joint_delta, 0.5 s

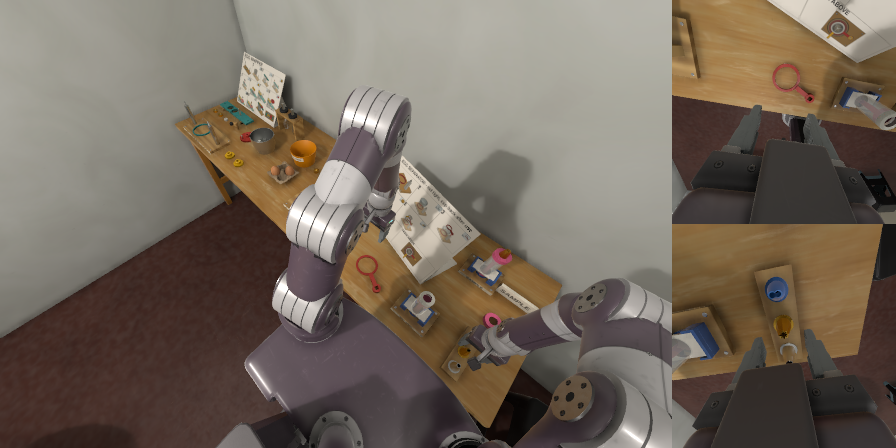R joints -3 44 43 93 0 0 4, 367 -171 887, 0 0 -100, 0 -100 0, 56. L joints 14 25 23 111 0 20 -15, 388 271 1051, 0 0 -100, -1 -100 0, 62. Torso joints 869. Base. Camera -6 51 1734, 40 40 -83, 71 -71 0

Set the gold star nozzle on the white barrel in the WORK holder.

R499522497484498498503500 B500500500
